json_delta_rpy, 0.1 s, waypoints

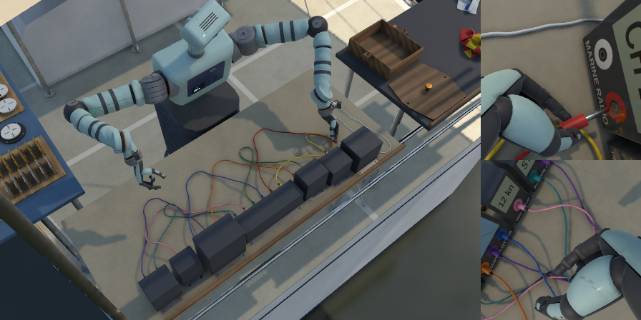R 443 -418 220, 56 66 -50, 18 -68 -71, 18, tips 13 18 105, 13 61 105, 5 36 62. L 613 310 38, 71 -54 -45, 0 -64 77, 4, tips 13 -27 104, 13 -50 105, 6 -37 56. Base. Camera 1297 -640 1628, -45 30 -84, 60 80 -3

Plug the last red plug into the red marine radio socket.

{"right": {"position": {"x": 0.1, "y": -0.3, "z": -0.1}, "rotation": {"roll": 0.1, "pitch": 0.3, "yaw": -0.1}, "grip": 0.23, "thumb": {"thumb_x": -0.1, "thumb_y": -0.3, "thumb_z": 0.0}, "index": {"index_x": -0.3, "index_y": -0.1, "index_z": 0.1}, "middle": {"middle_x": 0.0, "middle_y": 0.2, "middle_z": -0.7}}, "left": {"position": {"x": 3.2, "y": -1.2, "z": -0.8}, "rotation": {"roll": 0.3, "pitch": -0.1, "yaw": 0.4}, "grip": 0.00, "thumb": {"thumb_x": 0.1, "thumb_y": -3.8, "thumb_z": -0.9}, "index": {"index_x": 0.1, "index_y": 4.2, "index_z": -1.2}, "middle": {"middle_x": 0.0, "middle_y": 0.0, "middle_z": 0.2}}, "base": {"forward": 0.0, "left": -0.1, "turn_left": 0.0}}
